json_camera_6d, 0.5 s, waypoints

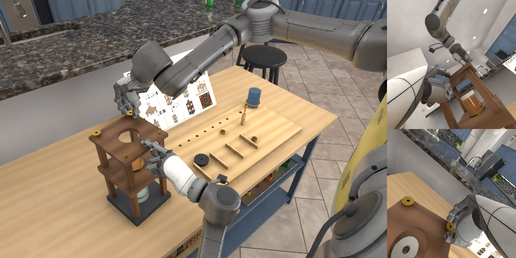R -193 -51 843, -1 75 66, -72 -46 51, 26, tips 15 30 134, 26 73 136, 7 72 134, -11 44 67. L -120 101 777, -76 7 64, 40 83 39, 0, tips 27 -85 102, 31 -119 131, 5 -44 70, -11 -40 63. Base. Camera 836, 2 -76 -65
{"right": {"position": [-0.193, -0.051, 0.843], "rotation": [-0.691, 0.467, -0.552, -0.723, -0.461, 0.514], "gripper": 0.026, "thumb": [0.015, 0.030, 0.134], "index": [0.026, 0.073, 0.136], "middle": [0.007, 0.072, 0.134], "ring": [-0.011, 0.044, 0.067]}, "left": {"position": [-0.120, 0.101, 0.777], "rotation": [0.506, -0.558, 0.658, 0.403, 0.827, 0.392], "gripper": 0.000, "thumb": [0.027, -0.085, 0.102], "index": [0.031, -0.119, 0.131], "middle": [0.005, -0.044, 0.070], "ring": [-0.011, -0.040, 0.063]}, "base": [0.000, 0.000, 0.000]}

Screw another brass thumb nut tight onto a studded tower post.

{"right": {"position": [-0.195, -0.053, 0.845], "rotation": [0.197, 0.639, -0.743, -0.980, 0.111, -0.164], "gripper": 0.014, "thumb": [0.016, 0.034, 0.135], "index": [0.026, 0.065, 0.136], "middle": [0.007, 0.065, 0.136], "ring": [-0.011, 0.044, 0.072]}, "left": {"position": [-0.121, 0.106, 0.780], "rotation": [0.502, -0.553, 0.665, 0.414, 0.829, 0.376], "gripper": 0.000, "thumb": [0.028, -0.086, 0.102], "index": [0.028, -0.098, 0.136], "middle": [0.006, -0.043, 0.069], "ring": [-0.011, -0.040, 0.064]}, "base": [0.000, 0.000, 0.000]}
